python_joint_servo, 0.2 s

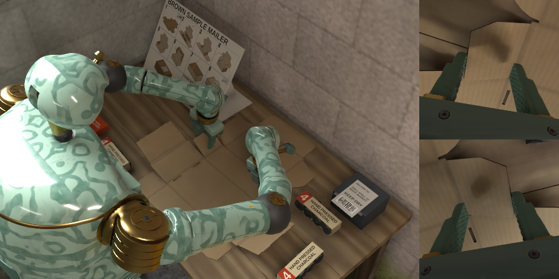R joints 74 20 -88 71 98 -103 87, 533 -148 49, 1 -17 -99, -1 -99 17, 52. L joints 75 18 -89 69 98 -102 85, 537 145 48, 0 17 -98, -1 -98 -17, 52. Torso joints 341. Base. Camera -156 -729 1283, 42 52 -74, 75 -66 -4
right.servo_j([1.292, 0.345, -1.538, 1.243, 1.703, -1.804, 1.516])
right.gripper.move(0.052)
left.servo_j([1.305, 0.322, -1.557, 1.204, 1.714, -1.789, 1.478])
left.gripper.move(0.052)
torso.move(0.341)
base.move(0.000, 0.000, 0.000)

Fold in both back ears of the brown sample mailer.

right.servo_j([1.277, 0.364, -1.517, 1.255, 1.694, -1.761, 1.477])
right.gripper.move(0.050)
left.servo_j([1.291, 0.342, -1.536, 1.218, 1.706, -1.747, 1.439])
left.gripper.move(0.050)
